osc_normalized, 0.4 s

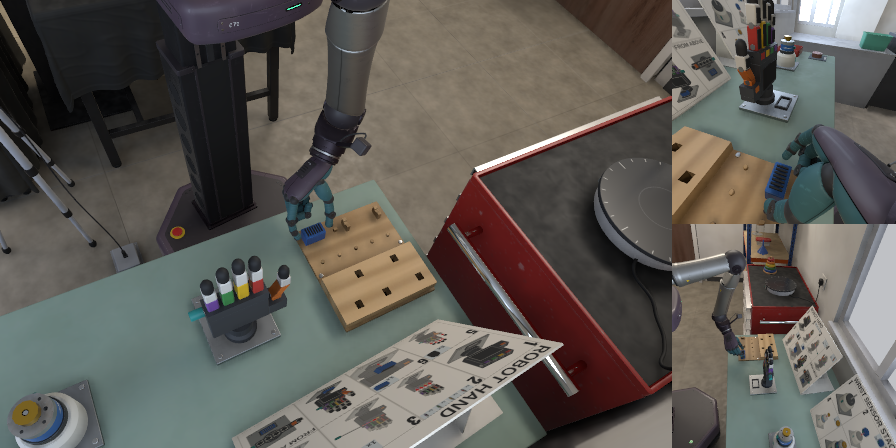R 432 -30 42, 51 -6 -86, -12 -99 0, 36, tips 15 12 124, 15 82 125, 6 43 74, -10 40 66, -21 39 60. Base. Camera 816 -347 839, -39 38 -84, 57 81 11

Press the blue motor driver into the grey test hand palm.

[0.001, 0.000, -0.050, 0.000, 0.000, 0.000, 0.43, 0.000, 0.037, 0.000, 0.000, -0.032, 0.000, 0.000, 0.000, 0.000, 0.000, 0.000, 0.000, 0.000, 0.000, 0.000, 0.000, 0.000, 0.000]
